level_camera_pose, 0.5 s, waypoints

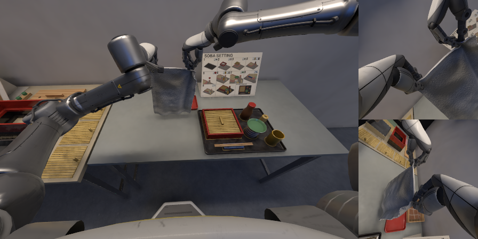R 56 278 544, 3 97 23, -92 -6 40, 0, tips 18 44 133, 25 60 135, 6 55 133, -11 54 131. L -117 279 530, -8 89 45, -18 44 -88, 0, tips 17 -42 135, 26 -56 136, 7 -57 136, -11 -51 131. Base. Head -3 50. Camera 1451, 0 77 64, 100 0 0
R514569386503597523408494540000t500500500i500500500m500500500r500500500 L471570382492589545482544412000t500500500i500500500m500500500r500500500 B500500500 E500500

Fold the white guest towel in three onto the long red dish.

Rt501515494i498489495 Lt503477491i496513495m499507496r500499500
